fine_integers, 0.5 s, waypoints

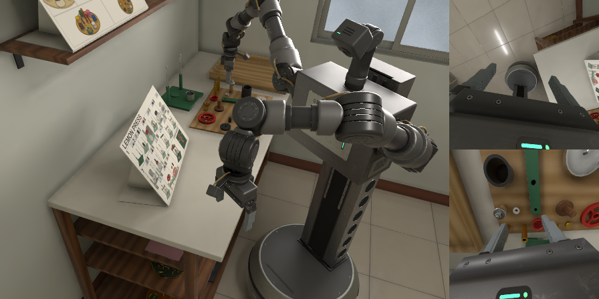R -23 -754 128, 0 -1 -100, 66 75 0, 70. L 607 102 289, 0 0 -100, 0 -100 0, 110. Base. Camera 1032 587 1001, -49 -62 -62, -81 59 5
-2260,-75367,12789,11103,29331,-62,6992,60657,10206,28882,31415,-7,-16,11000,0,0,0

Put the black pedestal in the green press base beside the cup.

-11811,-71112,10171,12818,28714,15,6992,60648,10222,28892,31416,-6,0,11000,5,1,4
